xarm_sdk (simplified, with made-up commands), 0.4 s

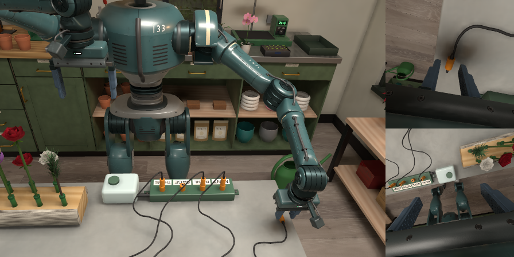R 405 -100 1229, 0 0 -100, 0 -100 0, 110. L 481 446 860, -26 -1 -97, 2 -100 1, 34. Base. Camera 1049 100 1562, -82 7 -56, 6 100 4
right.set_servo_cartesian([404.9, -100.1, 1228.9, -180.0, 0.0, -0.1])
right.set_gripper_position(850)
left.set_servo_cartesian([481.4, 446.1, 859.5, 179.5, 14.9, 0.9])
left.set_gripper_position(264)
base.move(0.0, 0.0, 0.0)

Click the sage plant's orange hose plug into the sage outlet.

right.set_servo_cartesian([404.8, -100.1, 1228.9, -180.0, 0.0, -0.1])
left.set_servo_cartesian([473.8, 444.7, 838.0, 179.6, 14.8, -0.4])
